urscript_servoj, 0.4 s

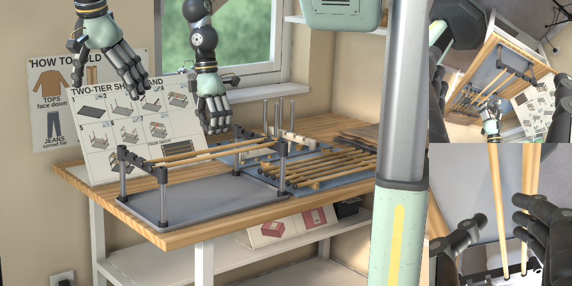R joints 75 28 -104 109 -69 -10 27, 377 -68 208, -14 12 -98, -77 61 18, 29, tips 0 -25 145, 23 22 147, 0 22 147, -23 22 146. L joints 127 68 -132 109 -71 23 -59, 461 363 404, -4 -26 -96, 99 -14 0, 126, tips 0 76 145, 23 -74 147, 0 -74 147, -23 -74 147. Torso joints 927. Base. Camera -114 1518 666, 28 -92 -29, -96 -29 1
servoj([1.3157, 0.4946, -1.8156, 1.9103, -1.2021, -0.1748, 0.4763]) # right
rq_move(196) # right
set_thumb([0.000, -0.025, 0.145]) # right
set_index([0.023, 0.022, 0.147]) # right
set_middle([0.000, 0.022, 0.147]) # right
set_ring([-0.023, 0.022, 0.146]) # right
servoj([2.2117, 1.1864, -2.3081, 1.8949, -1.2376, 0.4034, -1.0375]) # left
rq_move(0) # left
set_thumb([0.000, 0.076, 0.145]) # left
set_index([0.023, -0.074, 0.147]) # left
set_middle([0.000, -0.074, 0.147]) # left
set_ring([-0.023, -0.074, 0.147]) # left
set_torso([0.927])
set_base([0.000, 0.000, 0.0000])

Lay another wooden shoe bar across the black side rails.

servoj([1.3088, 0.7723, -1.8258, 2.1040, -1.1898, -0.1762, 0.3789]) # right
set_thumb([0.000, -0.024, 0.145]) # right
set_index([0.023, 0.023, 0.146]) # right
set_middle([0.000, 0.023, 0.146]) # right
set_ring([-0.023, 0.023, 0.146]) # right
servoj([2.2129, 1.1868, -2.3080, 1.8936, -1.2390, 0.4045, -1.0389]) # left
